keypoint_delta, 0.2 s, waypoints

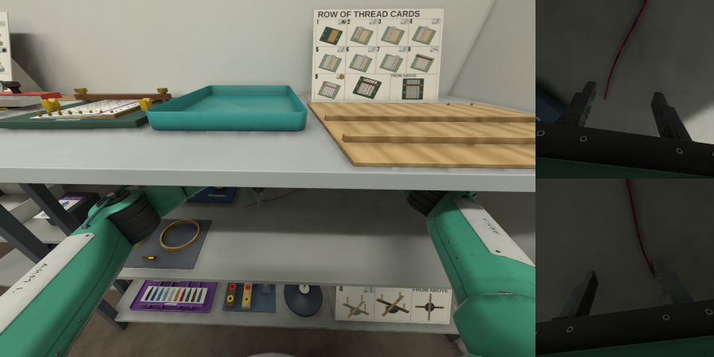R 262 458 677, 0 100 -1, -24 1 97, 69. L -52 454 548, 0 100 -1, 59 -1 -81, 68. Base. Head -12 33. Camera 923, 0 55 84, 100 0 0

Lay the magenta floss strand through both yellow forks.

R501499498498501502498500502 L500499498501500501501500501 B525495516
